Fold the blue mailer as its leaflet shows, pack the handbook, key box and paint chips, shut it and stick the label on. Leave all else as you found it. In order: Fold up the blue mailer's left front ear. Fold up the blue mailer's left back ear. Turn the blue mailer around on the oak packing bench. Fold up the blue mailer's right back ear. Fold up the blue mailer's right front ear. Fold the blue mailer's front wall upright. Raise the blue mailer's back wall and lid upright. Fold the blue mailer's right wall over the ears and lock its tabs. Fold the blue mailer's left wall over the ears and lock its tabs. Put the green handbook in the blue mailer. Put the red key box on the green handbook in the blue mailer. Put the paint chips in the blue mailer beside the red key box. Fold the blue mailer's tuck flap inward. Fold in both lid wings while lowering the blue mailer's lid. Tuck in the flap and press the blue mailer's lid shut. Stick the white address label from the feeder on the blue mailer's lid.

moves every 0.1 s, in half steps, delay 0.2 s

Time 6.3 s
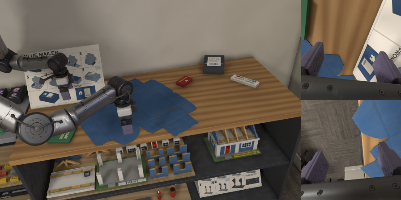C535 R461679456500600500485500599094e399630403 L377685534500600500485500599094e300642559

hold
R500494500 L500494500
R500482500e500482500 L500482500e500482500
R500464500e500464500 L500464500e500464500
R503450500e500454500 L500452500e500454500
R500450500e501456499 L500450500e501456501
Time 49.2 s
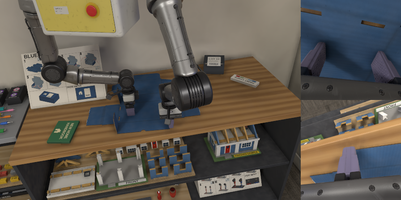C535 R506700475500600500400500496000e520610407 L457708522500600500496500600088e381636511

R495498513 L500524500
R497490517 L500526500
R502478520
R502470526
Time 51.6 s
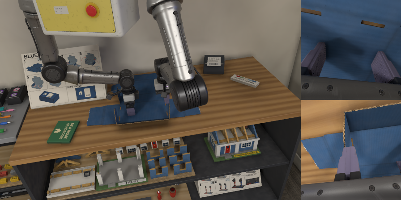C535 R502683498501600500401501487000e520620420 L458709522500600500495500600088e381636511

R472498477500436500540
R472500477500436500540
R475502479500436500540
R476506484499438501540
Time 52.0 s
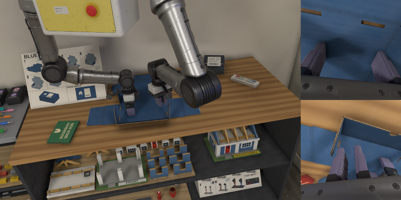C535 R496683493501600500417501445021e529618421 L458709522500600500495500600088e381636511

R481514488499438501500
R483520491500438500500
R486522494500436500500
R485524495500438500500
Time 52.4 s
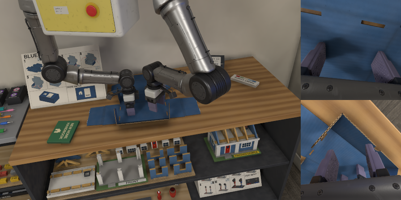C535 R491685490500600500450500413057e537617425 L458709522500600500495500600088e381636511

R487530498500444500500
R489538497500452500500
R493550498499466501500
R496558498499480501500
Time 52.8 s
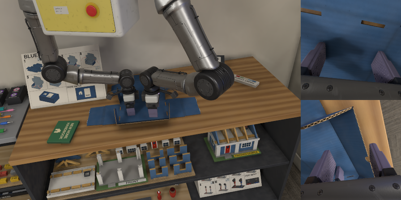C535 R488691490500600501492501400065e542619433 L458709522500600500495500600088e381636511

R499552499500492500500
R501538499
R503518500
hold
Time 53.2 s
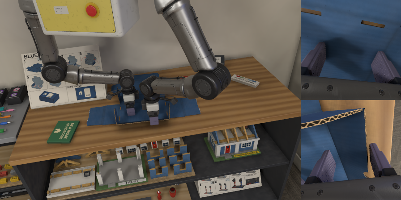C535 R487702490500600500505500400065e541621437 L458709522500600500495500600088e381636511

R503500497
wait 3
R501498504500500500460
R501496510500500500460
R502492517500500500460
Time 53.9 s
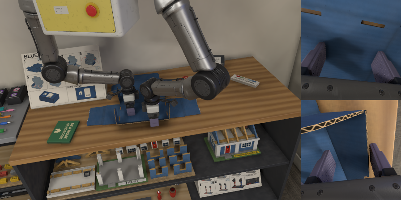C535 R487703490500600500505500400065e540622438 L458709522500600500495500600088e381636511

R502488523
R502486531500500500460
R502490534501500499460
R502496528503500500460
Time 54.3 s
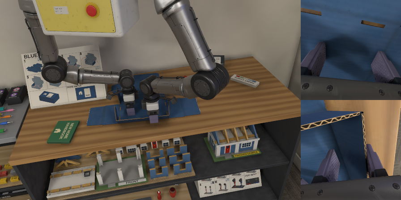C535 R487701493500600500505500400044e540623439 L458709522500600500495500600088e381636511

R502500520
R501502513500500500500
R503504509
R503506506
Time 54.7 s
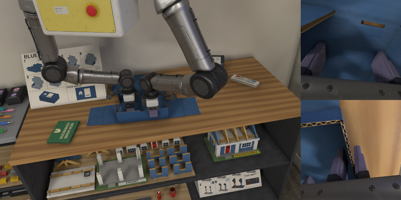C535 R487700497500600501505501400011e540624442 L458709522500600500495500600088e381636511

R503508500
hold
R503510500
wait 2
L498494507
L497462517e482498519
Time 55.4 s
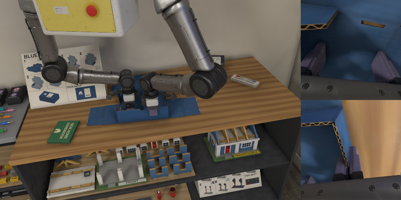C535 R486700498500600500505500400002e539624443 L458709522500600500495500600088e381636511

L495430535e476494530
L490420548
L484426556500500500500
L474436560
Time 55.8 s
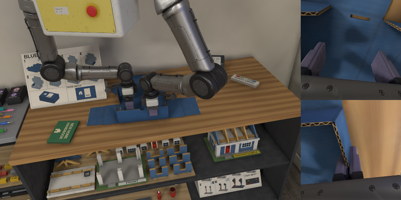C535 R486700498500600501505501400002e539624443 L456697529500600500496500600088e377635516

L462450558
L448470549
L442502535
L450530525
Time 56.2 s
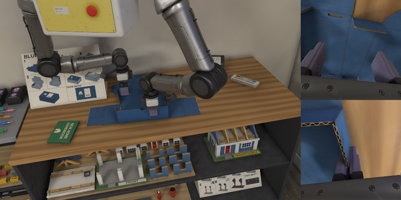C535 R487700498500600501505501400002e539624443 L449686540500600500496500600088e369632523

L468556513
L486566505
L494558500
L499540499
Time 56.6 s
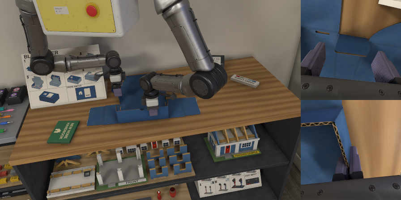C535 R487700498500600501505501400002e539624443 L442694544500600500496500600088e364631524

L500520500
hold
hold
L500500500
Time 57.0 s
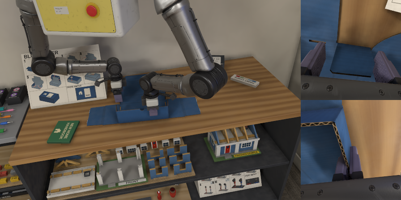C535 R487700498500600501505501400002e539624443 L441701543500600500496500600088e366632523

hold
L500500492500498500500
L500500483
L501496480
L501488480
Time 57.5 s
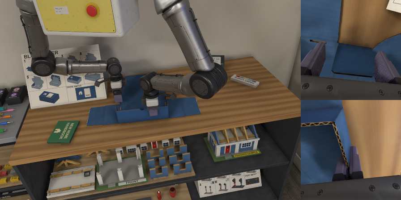C535 R487700498500600501505501400002e539624443 L441701542500600500495500600088e366632522

L499482476
L499476470
L501470460
L503466451
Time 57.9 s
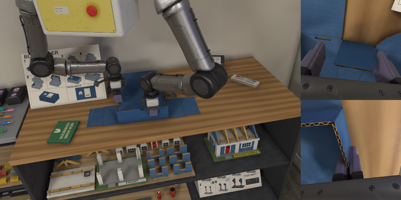C535 R487700498500600500507500400002e539624443 L441698539500600501495499600089e365632520

L502470441
L499476435
L499486429
L501496428
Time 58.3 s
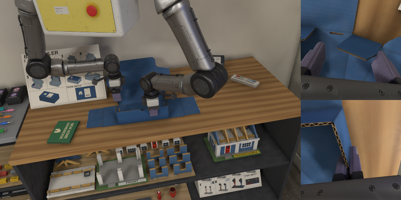C535 R487700497500600499508499400002e540624443 L442691531500600502495498600089e363632516

L501506431
L500512439
L500514453
L500512465
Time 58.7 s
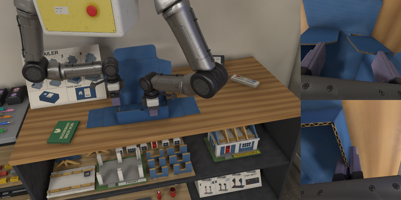C535 R487700497500600500508500400002e540624443 L442689518500600502495498600088e362632509

L499514479
L499518487
L497516491
L498514489
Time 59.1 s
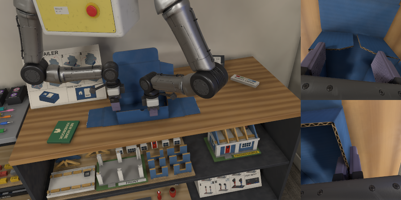C535 R487700497500600500508500400002e540624443 L443691511500600501495499600088e362632505

L499514487
hold
hold
R500508506500508500511
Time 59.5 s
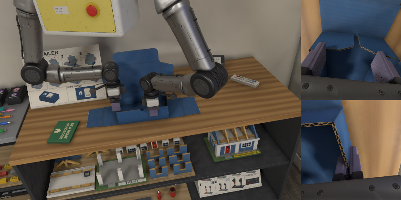C535 R487700497500600500508500400002e540624443 L443691511500600500495500600087e362632505

hold
hold
hold
hold
hold
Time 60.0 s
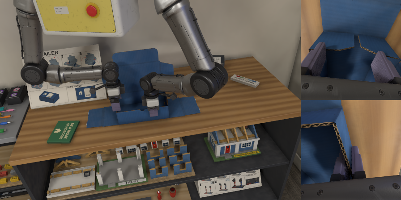C535 R487701498500600501506501400014e539624443 L443691510500600499495501600088e362633504

R500482497500500500500 L497514497
R502448496e509490486 L499514501
R509426497500502500500 L498514504
R518426502500510500500
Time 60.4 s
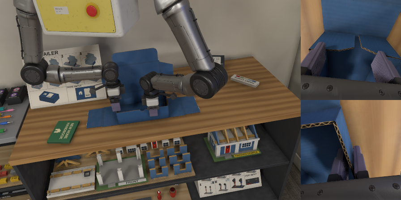C535 R487697498500600501506501400013e540623442 L443691510500600499495501600088e363633504

R535442508499524499500
R553464516499540499500
R569482520500554500500
R579492522500560500500
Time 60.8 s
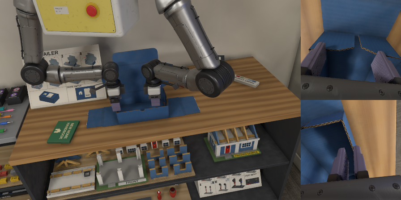C535 R492685499500600500494500400013e544621439 L443691511500600499495501600088e363632505

R581496522500564500500
R580498524500564500500
R581502525500562500500
R581510528500560500500
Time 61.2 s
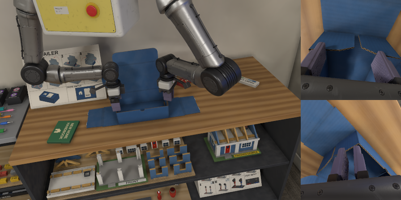C535 R510683505500600500446500416013e548616435 L443691511500600499495501600088e363632505

R581522531500554500500
R578534536501548499500e488514514
R578544539500542497500e484520524
R577550540500540500500
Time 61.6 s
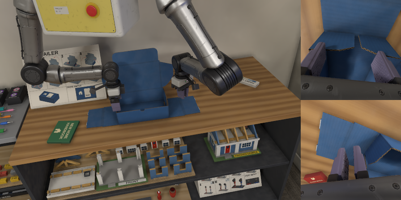C535 R525686510500600500420500441013e548616435 L443691511500600499495501600088e363632505

R577550540500538500500
R571548537500534500500
R559538530500528500500
R542526521501520499500
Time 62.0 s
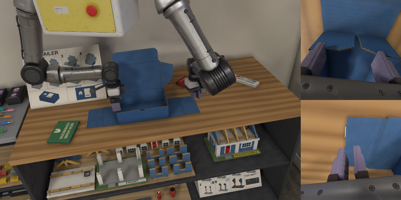C535 R543698520500600500405500469013e545622444 L443691511500600499495501600088e363632505

R522516512501512499500
R510508505
hold
R501498499499500499500
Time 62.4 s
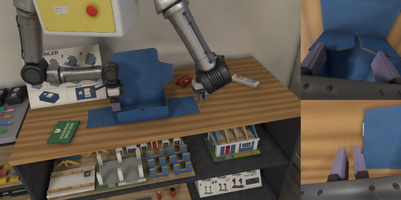C535 R549702523500600500402500479013e544623447 L443691511500600499495501600088e363632505

hold
R500500500
R498512504
R497530508500498500500
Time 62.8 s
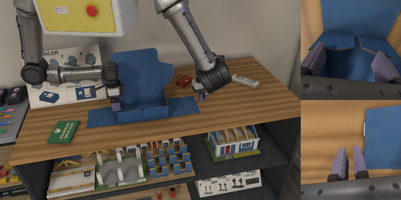C535 R549702523500600500402500479013e544623448 L443691511500600499495501600088e363632505

R495538510
R496532504500498500500
R493520501
R489510497
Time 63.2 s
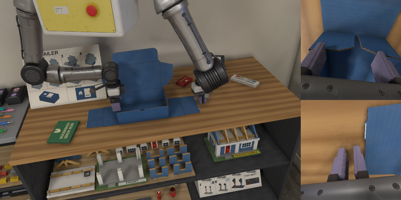C535 R548708524500600500402500478013e543625451 L443691511500600499495501600088e363632505

R487502498
R487502498
R489500500
R492498500
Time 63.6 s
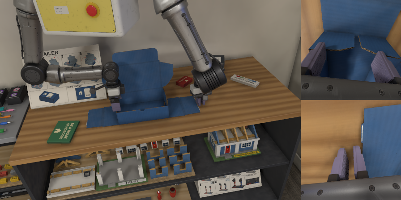C535 R547709524501600500402501478013e541626452 L443691511500600499495501600088e363632505

R492494500508500503500
R493490498524500508500
R493488498535498511500
R492486497539498510500
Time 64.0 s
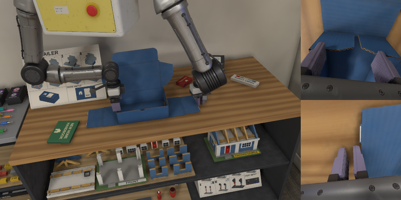C535 R546708524500600504402501478012e541625450 L443691511500600499495501600088e363632505

R490484498531506507500
R487482495515520505500
R486472494501526501500
R486458494493524501500
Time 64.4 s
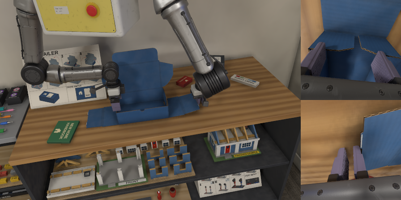C535 R546705524496596528402501482013e541622440 L443691511500600499495501600088e363632505

R483448494486516500500
R476442495480508499500
R465440498477502499500
R453440497476498501500
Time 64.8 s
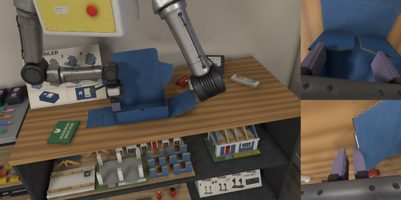C535 R542694523500598520400501497013e537623436 L443691511500600499495501600088e363632505

R458454499482496501500
R476478498490498501500
hold
R497500500
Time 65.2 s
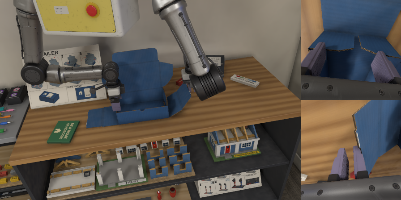C535 R535685522500600508400501495013e537623438 L443691511500600499495501600088e363632505

hold
R484490498497500500540e489506502
R459470497489498500540
R441458495486494500540
R436460497492492500540
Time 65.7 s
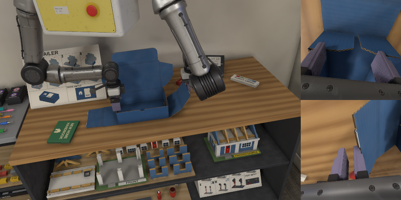C535 R534684522500600506400500495013e537624439 L443691511500600499495501600088e363632505

R435470495499494501540
R437478494500496500539
R437488494
R434498494
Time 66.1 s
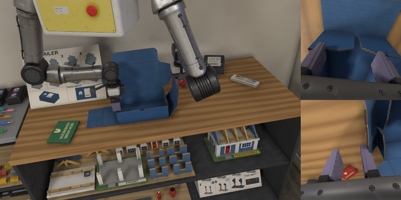C535 R522676521500600500400500490040e533626440 L443691511500600499495501600088e363632505

R434514494
R438530493
R448546494
R459556495
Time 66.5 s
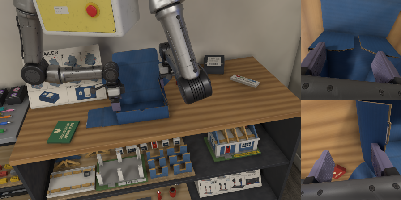C535 R508676520500600500401500490070e526628440 L443691511500600499495501600088e363632505

R472556496
R483550497500500500500
R493548496
R503550497
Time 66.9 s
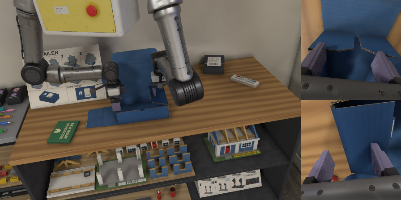C535 R499686519500600500401500490070e519630440 L443691511500600499495501600088e363632505

R507540499
R504520499
hold
hold
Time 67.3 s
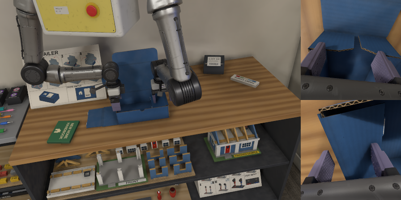C535 R499696518500600500401500490070e518630441 L443691511500600499495501600088e363632505

hold
R508516500500500492460
R516532502502500484460
R518536502502500482460
R516530502502500482500
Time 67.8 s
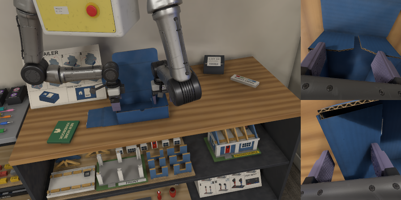C535 R500698518504600500401504490070e518631442 L443691511500600499495501600088e363632505

R511520500502500487460
R508512500500500494460
R510506499498500504460
R517504500498500513461
